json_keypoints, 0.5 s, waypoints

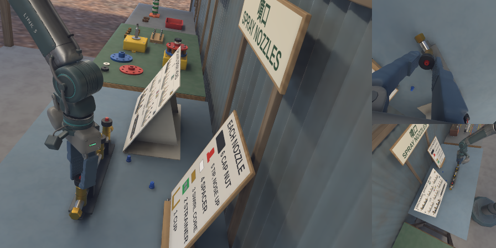R 561 -420 927, 0 1 -100, -51 86 1, 32. Base. Camera 580 -1077 1460, 29 83 -48, 96 -24 16
{"arm": {"points": [561.5, -421.6, 1047.1, 574.3, -442.3, 926.8, 548.0, -397.8, 927.4]}, "base": [0.0, 0.0, 0.000]}

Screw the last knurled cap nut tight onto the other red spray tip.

{"arm": {"points": [557.2, -424.3, 1047.1, 570.2, -437.1, 926.8, 542.4, -408.8, 927.4]}, "base": [-0.2, 0.0, 0.000]}
